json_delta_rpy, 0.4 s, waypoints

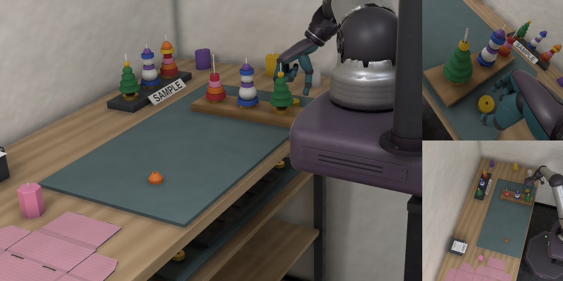R 407 -389 889, -7 16 -98, 91 42 0, 32, tips 15 14 124, 15 79 126, 7 44 74, -10 40 66, -21 39 59. Base. Camera -330 1080 1504, 51 -75 -41, -84 -54 -7

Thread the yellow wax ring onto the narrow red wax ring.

{"arm": {"position": {"x": 1.9, "y": 0.7, "z": -13.6}, "rotation": {"roll": -0.1, "pitch": 0.0, "yaw": 0.0}, "grip": 0.30, "thumb": {"thumb_x": 0.0, "thumb_y": 4.0, "thumb_z": -0.5}, "index": {"index_x": 0.0, "index_y": -4.0, "index_z": -0.5}, "middle": {"middle_x": 0.0, "middle_y": 0.0, "middle_z": 0.1}, "ring": {"ring_x": 0.0, "ring_y": 0.0, "ring_z": 0.1}, "little": {"little_x": 0.2, "little_y": 0.0, "little_z": 0.1}}, "base": {"forward": -0.1, "left": 0.0, "turn_left": 0.0}}
